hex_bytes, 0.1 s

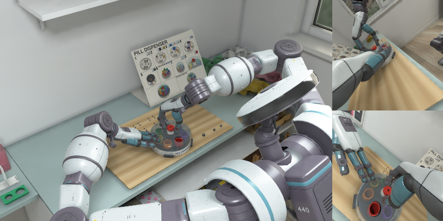R 19 1042 1292, 0 100 0, -78 0 63, 35, tips 21 30 153, 35 84 154, 8 86 154. L -141 1096 1169, 3 100 4, -82 5 -58, 35, tips 72 -128 92, 37 -177 119, 6 -190 126. Base. Camera 1147, 0 59 80, 100 0 0

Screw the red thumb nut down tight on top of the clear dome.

800800800800800800A80800800800800800800800800800800800800800800800D3E800800800800800800800800800800800800
